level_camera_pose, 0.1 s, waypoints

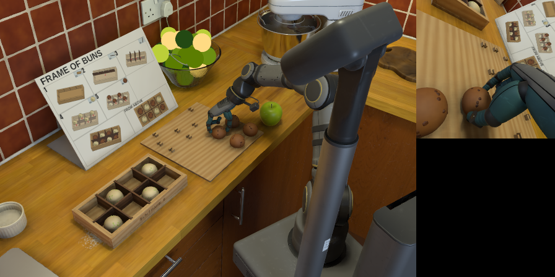R 35 892 1133, 0 100 0, -99 0 -12, 27, tips 13 12 105, 13 66 105, 5 37 60. Base. Camera 927, 0 63 77, 100 0 0
R509723533500600500401500488027t500500500i500500500m500500500 B500500500

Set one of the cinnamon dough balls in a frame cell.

R506713531500600500401500487010t500505500i500494499m500500498 B501500500
